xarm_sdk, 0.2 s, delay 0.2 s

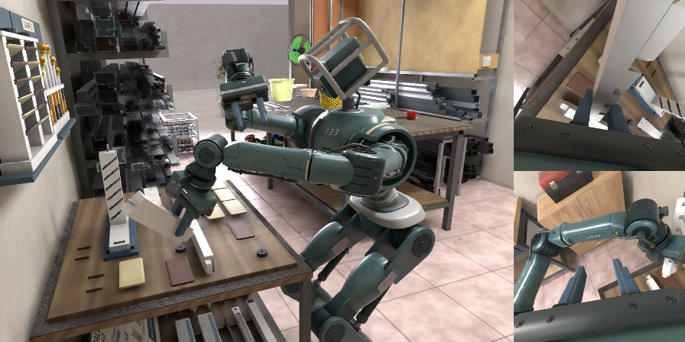R 426 220 381, 7 76 -64, 96 -22 -16, 45. L 622 232 164, 39 -29 -87, 41 -80 45, 23. Base. Camera 701 1028 532, -31 -90 -30, -94 34 -3
right.set_servo_cartesian([425.8, 220.3, 381.1, -166.4, -48.5, 66.6])
right.set_gripper_position(346)
left.set_servo_cartesian([621.8, 232.3, 163.6, 152.9, -11.0, 32.6])
left.set_gripper_position(176)
base.move(0.0, 0.0, 0.0)

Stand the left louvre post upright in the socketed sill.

right.set_servo_cartesian([425.8, 220.1, 381.1, -166.4, -48.5, 66.6])
left.set_servo_cartesian([697.6, 137.5, 151.8, 160.2, -37.9, 19.4])
left.set_gripper_position(76)
base.move(-0.1, 0.0, 0.0)
